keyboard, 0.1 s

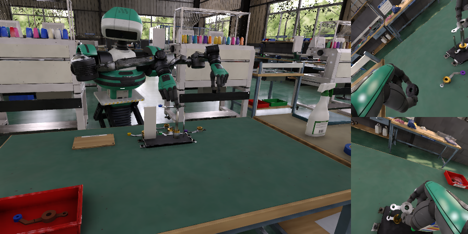R 13 252 953, 30 95 4, 7 1 -100, 14, tips 16 26 124, 15 65 125, 7 45 63, -10 42 56, -22 41 51. L 216 225 1148, -1 100 0, -33 -1 94, 15, tips 15 -26 124, 16 -68 125, 7 -45 63, -10 -43 56, -22 -42 51. Base. Camera 428, 1 31 95, 100 -3 0

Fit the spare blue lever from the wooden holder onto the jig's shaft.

R> d1 f1 e1 x14 L> x15
